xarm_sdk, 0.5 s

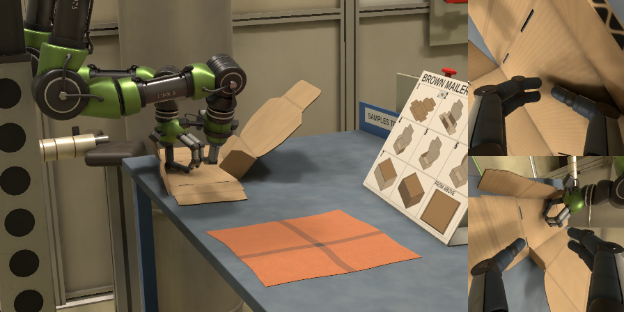R 321 -75 119, 5 85 -52, 13 52 85, 67, tips 0 -42 146, 12 41 147, -12 42 147. L 333 82 12, 30 -45 -84, -46 70 -54, 13, tips 0 16 130, 12 -14 130, -12 -14 131. Base. Camera -243 -1759 536, 34 91 -25, 93 -36 -4
right.set_servo_cartesian([321.3, -74.9, 119.2, 121.8, -5.0, 173.7])
right.set_gripper_position(449)
right.move_thumb(0.0, -41.9, 145.5)
right.move_index(11.5, 41.2, 146.5)
right.move_middle(-11.5, 42.4, 146.6)
left.set_servo_cartesian([332.7, 81.8, 12.1, -147.1, 0.1, -146.5])
left.set_gripper_position(87)
left.move_thumb(0.0, 15.7, 129.5)
left.move_index(11.5, -14.3, 130.4)
left.move_middle(-11.5, -14.3, 131.1)
base.move(0.0, 0.0, 0.0)

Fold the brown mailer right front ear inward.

right.set_servo_cartesian([254.9, -86.8, 97.1, 132.5, -8.2, 173.5])
right.set_gripper_position(344)
right.move_thumb(0.0, -33.6, 145.3)
right.move_index(11.5, 32.7, 146.4)
right.move_middle(-11.5, 34.1, 146.5)
left.set_servo_cartesian([332.1, 81.4, 7.6, -146.9, -0.1, -146.5])
left.set_gripper_position(139)
left.move_thumb(0.0, 23.0, 133.6)
left.move_index(11.5, -14.8, 130.0)
left.move_middle(-11.5, -15.1, 131.2)
